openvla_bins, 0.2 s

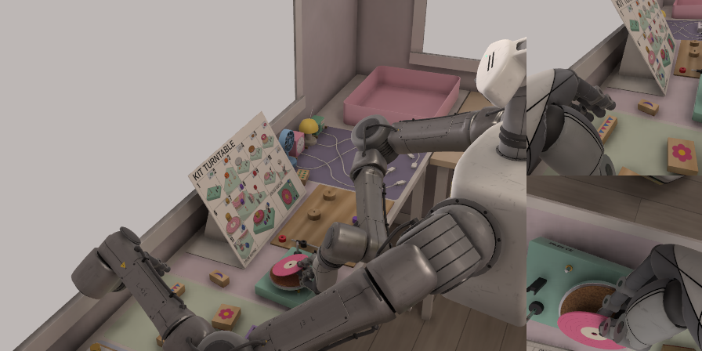R 97 228 1585, -58 -5 81, 26 93 25, 0, tips 17 43 134, 26 56 136, 7 59 135, -11 46 60. L -222 253 1442, 52 64 57, 19 56 -81, 104, tips 9 10 133, 25 -112 135, 7 -113 135, -11 -113 131. Base. Camera 1114, -5 -86 -51

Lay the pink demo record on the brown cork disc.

128 128 128 127 128 130 0 127 126 129 128 128 128 128 128 128 128 128 128 128 128 128 128 128 128 255 128 128 128 128 128 128 128 128 128 128 128 128 128 128 128
